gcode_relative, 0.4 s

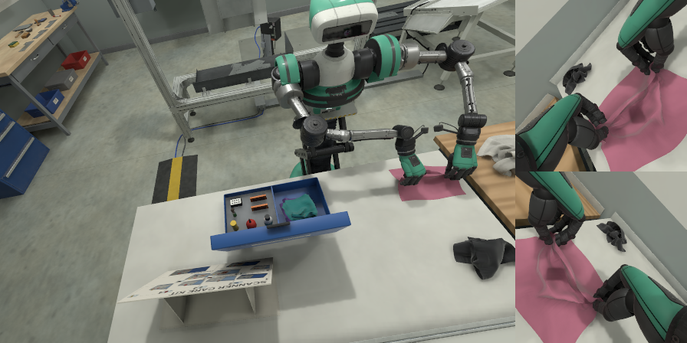R 471 207 904, 1 -1 -100, 96 29 1, 0, tips 15 36 124, 21 48 125, 4 47 125, -13 47 122, -28 49 109. L 476 365 903, 0 0 -100, -94 35 0, 0, tips 16 -41 123, 21 -55 125, 4 -55 124, -12 -51 122, -28 -53 109. Base. Camera 974 -364 1781, -62 -4 -78, 12 98 -14

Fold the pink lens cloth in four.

T1 G91 G1 X-0.8 Y-6.4 Z39.3 A0.0 B0.0 C0.5 S0.6
T2 G91 G1 X-3.8 Y-6.4 Z39.7 A-0.1 B-0.1 C0.8 S0.0
